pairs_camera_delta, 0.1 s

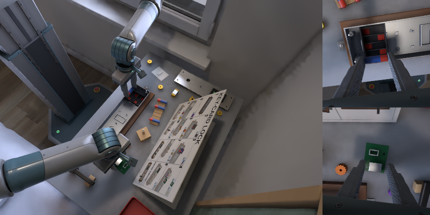R -172 217 789, -5 45 89, -61 69 -39, 46. L -142 -81 899, -5 45 89, -52 75 -41, 49. Base. Camera 852, 5 -45 -89

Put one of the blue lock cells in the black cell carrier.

R: position x=+0 y=+0 z=+0 | L: position x=+0 y=+7 z=+13 rotation rx=-0.1 ry=+0.1 rz=+0.0 grip=-5 | base forward=+0 left=+0 turn_left=+0.0
